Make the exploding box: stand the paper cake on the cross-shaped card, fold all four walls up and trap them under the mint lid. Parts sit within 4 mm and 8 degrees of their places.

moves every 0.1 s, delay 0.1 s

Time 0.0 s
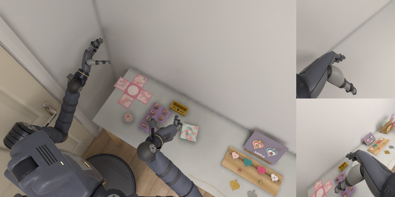C569 R521740318485566574599514508096t515488623i521606624m504606625r487607622l472604602e552740228 L450736402593484533536524410096t515512623i521394624m504394625r487393622l472396602e383806315

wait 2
Ri501500500r500489501l500498501
Ri502500500m501500500r500458494l502476507
Ri502500500m502500500r502437467l506446496
Rm502500500r503449447l507439468
Rr502476457l505461455
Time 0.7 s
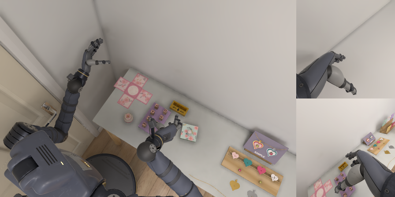C569 R521740318485566574599514508096t515488623i523605624m505606625r488550603l476563606e552740228 L450736402593484533536524410096t515512623i521394624m504394625r487393622l472396602e383806315

Rl501489465
Rl500501484
Rr500500498l500501494
Rr500501496l501500497 Lm500502500
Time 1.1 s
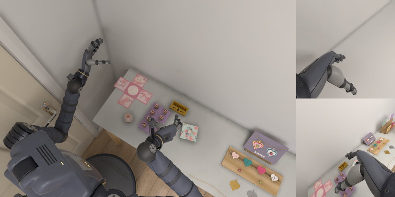C569 R521740318485566574599514508096t515488623i523606624m506606625r490539571l478539563e552740228 L450736402593484533536524410096t515512623i521394624m504394625r487393622l472396602e383806315

Rr500501496 Li498500500m500519499r500511501l500502501
Rr500500498 Li496500500m500544485r500542494l502524507
Rr500501499 Li495500500m502555462r502563467l506554496
Lm502541456r503551448l507561468
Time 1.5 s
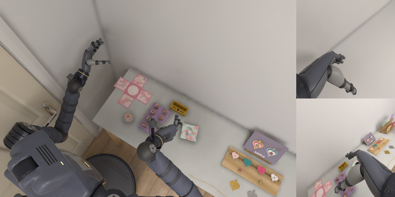C569 R521740318485566574599514508096t515488623i523606624m506606625r490540567l479539560e552740228 L450736402593484533536524410092t515512623i519394624m504416623r487410622l472402605e383806315

Li498500500m502518469l505539455
Rr500500499 Ll501511465
Lm500501494l500499484
Lm500500495r500499495l500499494
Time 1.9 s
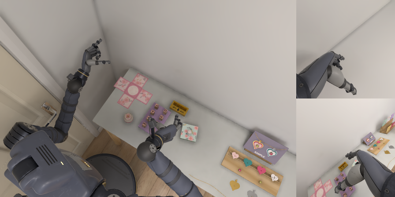C569 R521740318485566574599514508096t515488623i523606624m506606625r490540567l479539560e552740228 L450736402593484533536524410071t515512623i516395624m506456579r490460571l479462566e383806315

L501501500500500501500l501500497
L503508501499499505500
L507518503499498512500r500500499e499500499
L511531503498498520500e499500499
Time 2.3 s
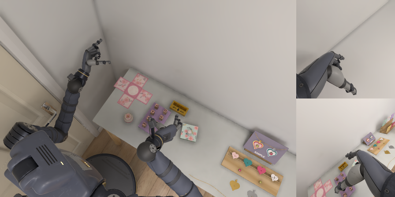C569 R521740318485566574599514508096t515488623i523606624m506606625r490540566l479539560e552740228 L451737402593487533536524410072t515512623i516395624m506456574r490459567l479461560e383806315

L514543503497499528500e499501499
L514554501497500535500e498501499
L511562498498502540500e497500499
L507568493498505544500e497501499
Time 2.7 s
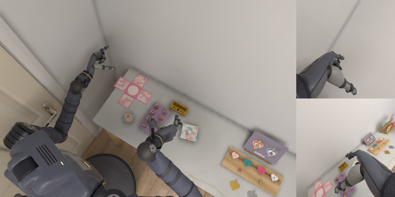C569 R521740318485566574599514508096t515488623i523606624m506606625r490540566l479539560e552740228 L456756403591524535526533409072t515512623i515395624m506456574r490460566l479461560e382806315

L502570488497508546500e497501499
L495569483496511546500e497500499
L490564479496514544500e497500499
L486556478496516540500e497500499
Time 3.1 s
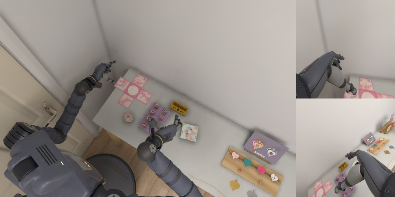C569 R521740318485566574599514508096t515488623i523606624m506606625r490540566l479539560e552740228 L455791397554581522487534407072t515512623i515395624m506456574r490460566l479461560e381806313

L484546478495516535500e498500500
L484537480495515529500e499500501
L486527484496512522500e499500501
L490516490497508514500e500500501
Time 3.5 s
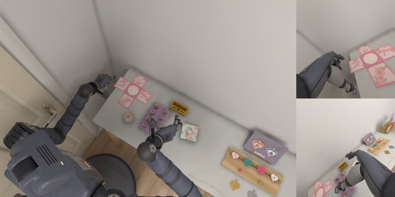C569 R521740318485566574599514508096t515488623i523606624m506606625r490540566l479539560e552740228 L448809388517598510456516411072t515512623i515395624m506456574r490460566l479461560e380806313

L495507495498505507500e500500501
L499502498
L500500500500500501500
hold
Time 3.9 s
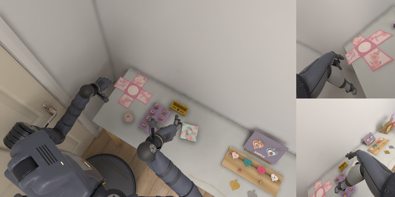C569 R521740318485566574599514508096t515488623i523606624m506606625r490540566l479539560e552740228 L444814385504600506447507415072t515512623i515395624m506456574r490460566l479461560e380806313

hold
R499500500
R497501501500499502500
R493504504501499505500
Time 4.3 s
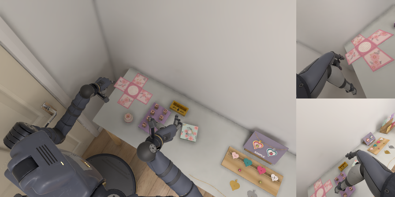C569 R520740318484566574599515508096t515488623i523606624m506606625r490540566l479539560e552741228 L444814385503600506448507415072t515512623i515395624m506456574r490460566l479461560e380806313

R488507508502498509500e500502502
R483511511503497513500e500503500
R478513512503496517500e498504502
R471515514503496521500e499506504
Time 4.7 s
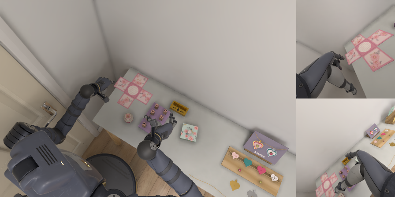C569 R514743321473560575595529512096t515488623i523606624m506606625r490540566l479539560e552741229 L444814385503600506448507415072t515512623i515395624m506456574r490460566l479461560e380806313

R466516514503496526500e498507504
R461517514502497531500e498509505
R457516513500498536500e498510506
R454514511498500541500e497511506
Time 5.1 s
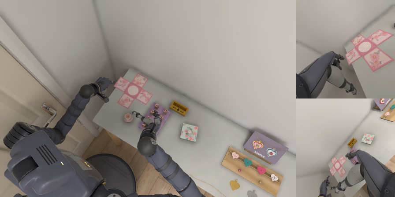C569 R498749327448541575575564517096t515488623i523606624m506606625r490540566l479539560e551745231 L444814385503600506448507415072t515512623i515395624m506456574r490460566l479461560e380806313

R452512509496501545500e496512505
R451509507493503548500e496513506
R453506506489505551500e495514507
R456503506485506554500e495514506
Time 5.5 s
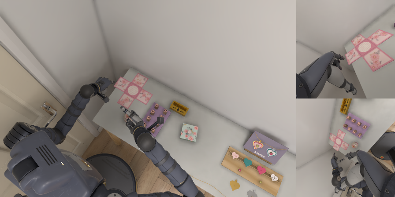C569 R477753331435506576519598509096t515488623i523606624m506606625r490540566l479539560e550750234 L444814385503600506448507415072t515512623i515395624m506456574r490460566l479461560e380806313

R460500506481508557500e494515506
R466498506478509558500e493516505
R473497508475510559500e493517504
R479498510472510559500e492517505
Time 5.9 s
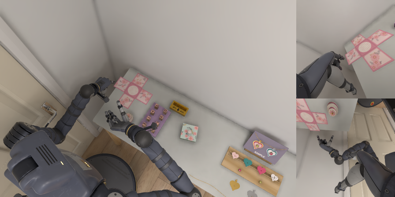C569 R461751335456480588431570482096t515488623i523606624m506606625r490540566l479539560e546758238 L444814385503600506448507415072t515512623i515395624m506456574r490460566l479461560e380806313

R486500512470510558500e492517505
R493504514469510558500e491517504
R498509515468510557500e490518504
R503514516469511555500e490518503
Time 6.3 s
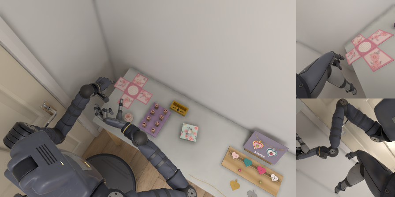C569 R458754342482498598403483482096t515488623i523606624m506606625r490540566l479539560e543765240 L444814385503600506448507415072t515512623i515395624m506456574r490460566l479461560e380806313

R506519515470512552500
R508524514472512550500e490516502
R511529513473512547500e489516501
R512532510476513544500e490515501
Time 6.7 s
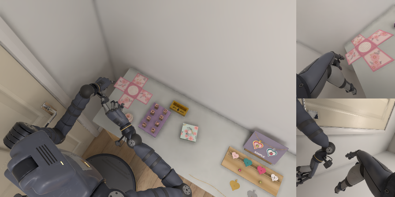C569 R461763347489528595434426514096t515488623i523606624m506606625r490540566l479539560e540770241 L444814385503600506448507415072t515512623i515395624m506456574r490460566l479461560e380806313

R512534507478514540500e491512501
R511536504480514536500e492511501
R510535501482514532500e492510501
R509533499485513527500e493509501
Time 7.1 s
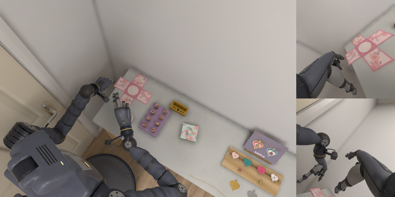C569 R466779349484549585490413548096t515488623i523606624m506606625r490540566l479539560e536776241 L444814385503600506448507415072t515512623i515395624m506456574r490460566l479461560e380806313

R508529498488512522500e494507501
R506525497490510518500e495506501
R505521497491509514500e496505501
R504516497493507510500e497504501
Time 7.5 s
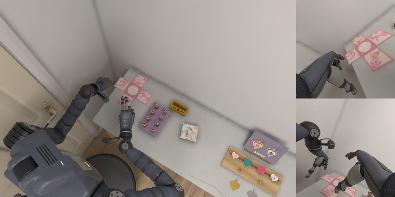C569 R469792348480558579525425562096t515488623i523606624m506606625r490540566l479539560e533779241 L444814385503600506448507415072t515512623i515395624m506456574r490460566l479461560e380806313

R502510498496504506500e498502500
R501504499499502503500e499501500
hold
hold
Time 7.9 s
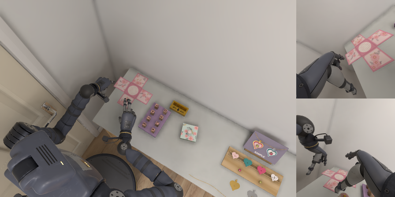C569 R470795347480560577535431563096t515488623i523606624m506606625r490540566l479539560e532780241 L444814385503600506448507415072t515512623i515395624m506456574r490460566l479461560e380806313

hold
R501500499496501501500t500508501i500489501m500492500 Lt500492501i500508501e496499502
R503501499492502502500t500512501i500485501m500488500 L500500499500500499500t500488501i500511501
R504501498489503502500t500512501i501487500m500488500 Lt500488501i500513501e494499503
R505502498486504502500t500512500i501496500m500488500 Lt500490497i499513491
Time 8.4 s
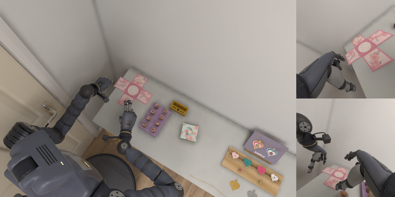C569 R471796347480567571538438569080t515499624i523591625m506595625r490540566l479539560e533778243 L445814385504600506448507415055t515501624i516406625m506456574r490460566l479461560e378806314

R505502498484505503500t500506500i500495500m500495500 Lt500489492i500514486
R505502498484505504500t500506500m500495500 Lt501487483i501511483
R505503498484504503500t500504500i500497500m500498500l500500499 Lt500490485i500503492
R506503498484504503500t500513500i500495500m500493499r500500498l500500498e505488515 Lt499496492i500502496
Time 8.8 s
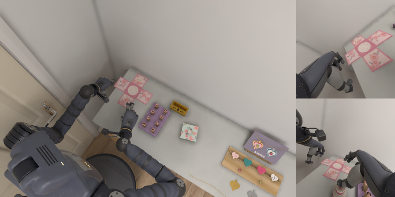C569 R474798345481581555546458578066t515507624i524587625m506588625r490540566l479539560e535775248 L445814385504600506448507415032t516486610i516421609m506456574r490460566l479461560e378806314

R505503498484505503500t500503500i500498500m500499500r501500500l500500499e504488517 Lt499499500l500500499
R505503499484505503500t500498500i500501500m501500500r500500501l500500501 Lt500496501i501506498m500500498r500500498l500500498
R505503499484504503500t500494500i500502500m500502500r500500501l500500501 Lt500498499i500501500m501500500r500500499l500500499
R505503499485504503500 Lt501500498i500499500m500500501r499500500l500500501
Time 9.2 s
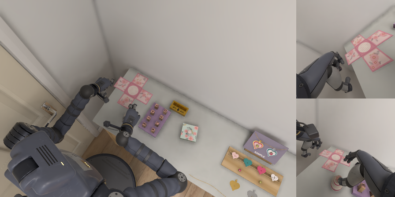C569 R476799343480591536553479582062t515509624i524586625m506586625r490540566l479539560e536771255 L445814385504600506448507415027t515483609i516425607m506456573r490460565l479461559e378806314

R503502499488503503500 Lm500500501r500500501l500500501
R502501500492502502500
R501501500495501500500
hold
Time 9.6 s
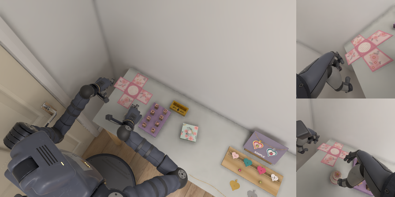C569 R478800342478594525556491582064t515508624i524586625m506587625r490540566l478539560e536769258 L445814385504600506448507415030t516484607i516422608m506456574r490460566l479461560e378806314

R499500501500500500500
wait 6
R499500501
hold
hold
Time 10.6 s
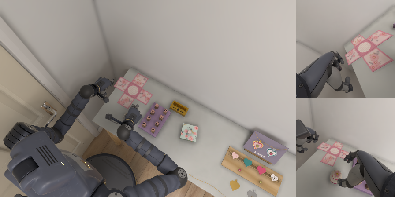C569 R478800342478594525556491582064t515508624i524586625m506587625r490540566l478539560e536769258 L445814385504600506448507415030t516484607i516422608m506456574r490460566l479461560e378806314

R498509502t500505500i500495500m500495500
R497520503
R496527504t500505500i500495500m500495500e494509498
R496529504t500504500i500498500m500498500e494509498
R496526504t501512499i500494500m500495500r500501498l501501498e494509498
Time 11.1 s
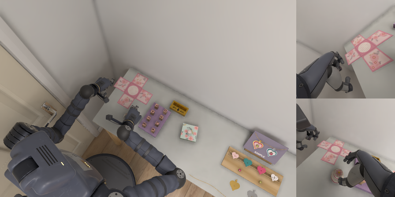C569 R477807343478594525556492582055t515512624i524581625m506582625r490540566l478539560e534772257 L445814385504600506448507415030t516484607i516422608m506456574r490460566l479461560e378806314

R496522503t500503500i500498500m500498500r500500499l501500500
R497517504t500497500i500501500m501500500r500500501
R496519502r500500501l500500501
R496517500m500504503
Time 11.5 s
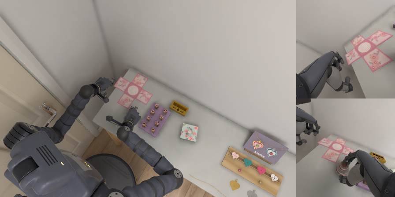C569 R476815345479594527556489582047t515516624i524579625m507577622r490540566l479539559e531775257 L445814385504600506448507415030t516484607i516422608m506456574r490460566l479461560e378806314

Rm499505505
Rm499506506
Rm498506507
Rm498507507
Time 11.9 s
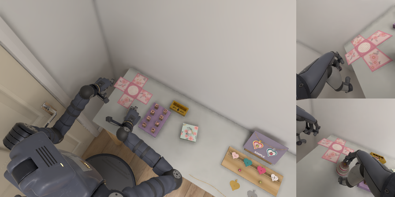C569 R476816345480594528556488582051t515513624i524580625m507577621r490540566l479539560e531776257 L445814384504600506448507415030t516484607i516422608m506456574r490460566l479461560e378806314

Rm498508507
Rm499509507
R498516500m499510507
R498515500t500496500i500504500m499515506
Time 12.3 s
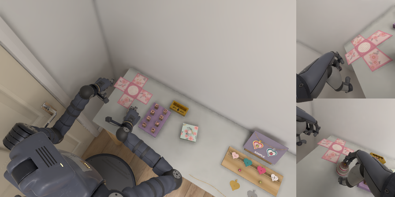C569 R475815345480594529556487582051t515513624i524580625m506577624r490540566l479539560e531776257 L445814384504600506448507415030t516484607i516422608m506456574r490460566l479461560e378806314

R499507499t500494500i500506500m499519505
R502498498m499520504
R506488502m498517502
R509475507497500502500m500496498e510483506
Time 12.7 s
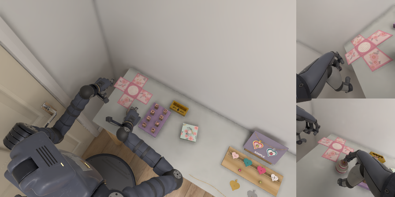C569 R476814344479594526556490582068t515508624i524586625m505595629r490540566l479539560e531775257 L445814385504600506448507415030t516484607i516422608m506456574r490460566l479461560e378806314

R510482511497500502500m501491497e509483508
R510492514497499502500m501491497
R507499510
R502499505
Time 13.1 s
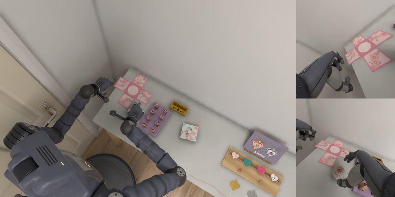C569 R480808349476595522556495583065t515507624i524586625m506588625r490540566l479539560e535770259 L445814385504600506448507415030t516484607i516422608m506456574r490460566l479461560e378806314

hold
hold
hold
R497509503501501499500t500505500i500495500m500495500
R496517506502501498500
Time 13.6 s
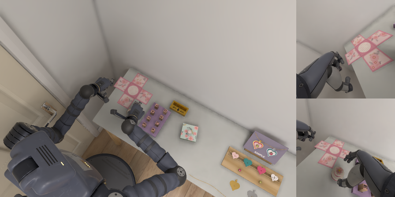C569 R481808349476595522556495583064t515507624i524586625m506587625r490540566l479539560e535769260 L445814385504600506448507415030t516484607i516422608m506456574r490460566l479461560e378806314

R495520507502500499500i500495500m500495500
R496519506t500503500i500498500m500498500
R497518504501500500500t500513499i500494500m500494499r500500498l500500498
R497515503t500504500i500498500m500498500r499500500l500499500
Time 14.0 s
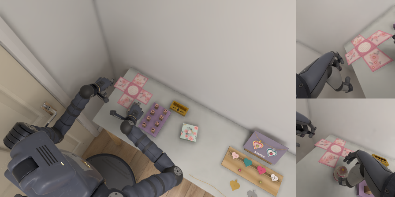C569 R479816352477594524556492582053t515513624i524581625m506581625r490540566l479539559e531773260 L445814385504600506448507415030t516484607i516422608m506456574r490460566l479461560e378806314

R498509502t500498500i500501500m501500500r500500501l500500501
Rr500500501l500500501
Rt500496500m500501500
hold
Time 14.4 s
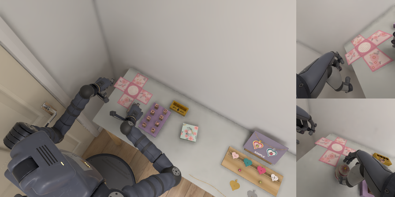C569 R479820352477594525556492582051t515514624i524580625m507580625r490540566l478539560e530775260 L445814385504600506448507415030t516484607i516422608m506456574r490460566l479461560e378806314

hold
Rt500509500i500491500m500492500 L501498498e498500502
Rt500513500i500488500m500488500 L503495494e496499505
Rt500512500i500488500m500488500 L504493492e494497509
Rt500503500i500498500m500499500r500500499 L505492491e492496512
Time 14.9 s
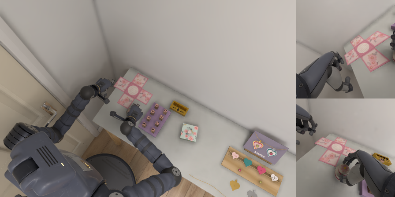C569 R479820352477594525556492582034t515522624i524571626m506571625r490540566l478539560e530776260 L446812382504600506448507415030t516484607i516422608m506456574r490460566l479461560e377806315

Rt500504499i500499499m500500499r500500497l501500497 L505490491e493495513
R497500505t500508498i499497499m500498499 L504489491e499497509
R496491509499500499500m500496499r500500497e503493505 L504490491e504498504
R497482514499499499500t501506499r500500497l500500498e504488510 L506491490e503498506
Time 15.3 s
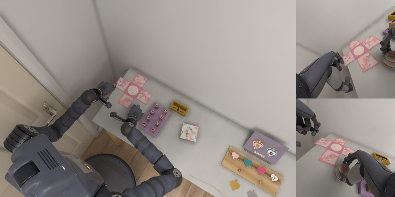C569 R479817351477594526556491582032t515524624i524571625m506571625r490540563l479539557e530774260 L450807374504600506448508415030t516484607i516422608m506456574r490460566l479461560e376805318

R499480529499496499500i500496499l500500498e502485518 L508494489e501497509
R498505506499500500500r500501497l500501498e500501499 L497504509499500500500e500500499
hold
L496505508499500500500
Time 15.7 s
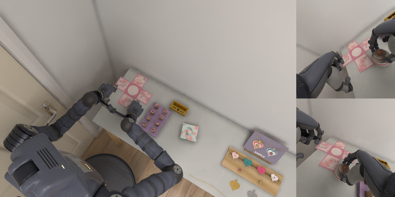C569 R479815352477594525556492582032t515523624i524570625m506570625r490541560l479540554e531773262 L452806371504600506448507415030t516484607i516422608m506456574r490460566l479461560e376805319

hold
hold
L497502505
Le505502495
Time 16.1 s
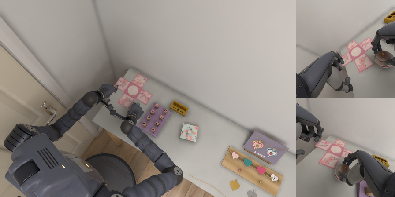C569 R479815352477594525556491582032t515523624i524570625m506570625r490541560l479540554e531773262 L452807371504600505448506415030t516484607i516422608m506456574r490460566l479461560e376805319

Le507503491
Le508503490
L496501503
hold
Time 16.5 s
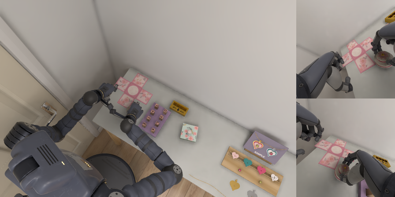C569 R479816354477594525556492582032t515523624i524570625m506570625r490541560l479540554e531773262 L452807373504600505448506415030t516484607i516422608m506456574r490460566l479461560e379805316

hold
hold
hold
Le505501495
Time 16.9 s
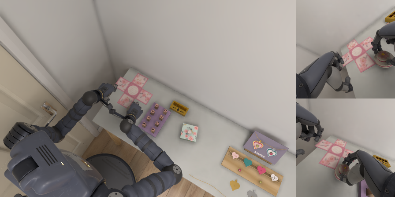C569 R479816354477594525556492582032t515523624i524570625m506570625r490541560l479540554e531773262 L451807373504600505448506415030t516484607i516422608m506456574r490460566l479461560e379805315

Le510502489
hold
hold
hold
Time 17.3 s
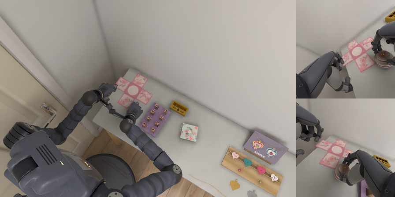C569 R478816354477594525556492582032t515523624i524570625m506570625r490541560l479540554e531773262 L451807373504600505448506415030t516484607i516422608m506456574r490460566l479461560e382806313

hold
R509499501
R519498504
R523495515
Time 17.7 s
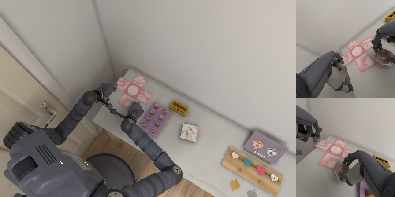C569 R481815354478594525556492582032t515523624i524570625m506570625r490541560l479540554e531773261 L451808373504600505448506415030t516484607i516422608m506456574r490460566l479461560e381806313

R519493527500499500500
R509491538500495500500e497487524
R498491545500492500500e492485532
R491491548501490500500e486485536
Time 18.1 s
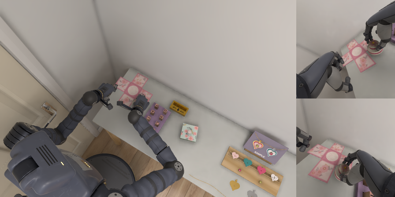C569 R487813367476594523552492585032t515523624i524570625m506570625r490541560l479540554e532769265 L451807373504600505448506415030t516484607i516422608m506456574r490460566l479461560e382806313

R488492547501488500500
R488497544501488499500
R489504539501490499500
R492513525500494500500
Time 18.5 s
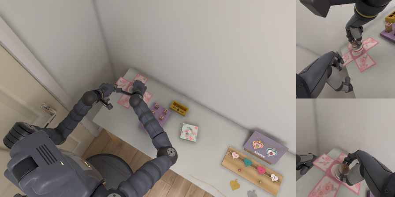C569 R482811388473594519536491593032t515523624i524570625m506570625r490541560l479540554e523762284 L451807373504600505448506415030t516484607i516422608m506456574r490460566l479461560e381806313

R497517511500497500500
R499513502
hold
hold
